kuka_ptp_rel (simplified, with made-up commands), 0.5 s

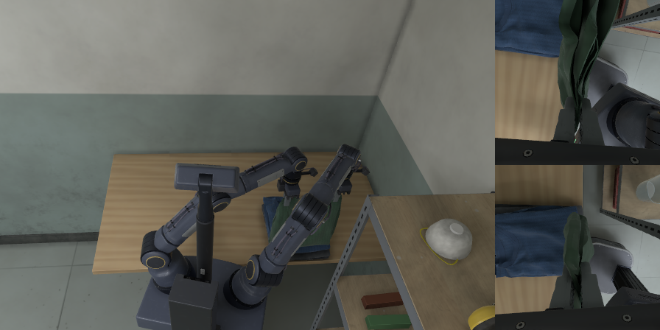R joints -19 7 -41 75 -15 93 -133, 385 -429 409, -2 -1 -100, -94 -35 3, 8. L joints -75 57 -31 43 15 102 164, 315 -241 410, -2 -1 -100, -94 -35 2, 5. Torso joints 554. Base. Camera -748 -176 1603, 71 7 -70, 17 -98 8

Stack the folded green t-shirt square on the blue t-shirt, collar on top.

R: PTP_REL {A1 2.64, A2 -0.85, A3 -1.13, A4 2.50, A5 -0.64, A6 -2.08, A7 -5.04}
R: GRIP(7.4)
L: PTP_REL {A1 -1.90, A2 2.22, A3 0.73, A4 0.04, A5 1.99, A6 -1.59, A7 5.22}
L: GRIP(0.0)
